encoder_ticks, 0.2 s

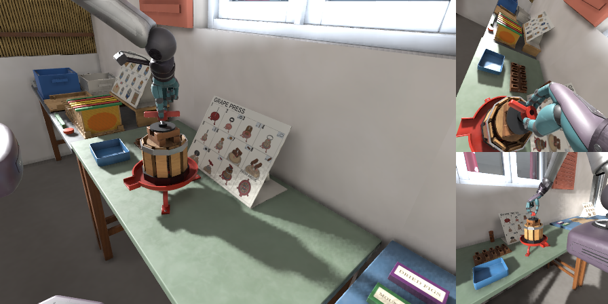R joints -8 29 -25 100 58 59 -109, 528 22 292, -1 -1 -100, 47 88 -1, 21, tips 15 27 125, 24 63 125, 6 65 125, -10 43 56, -22 42 51. Torso joints 740. Base. Camera 199 -724 569, 56 69 -46, 79 -61 5
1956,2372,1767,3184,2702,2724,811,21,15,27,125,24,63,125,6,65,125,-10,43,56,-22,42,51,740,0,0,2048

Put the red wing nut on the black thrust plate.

1958,2377,1770,3188,2708,2718,804,7,17,42,121,23,56,123,6,58,123,-10,43,56,-22,42,51,740,0,0,2048
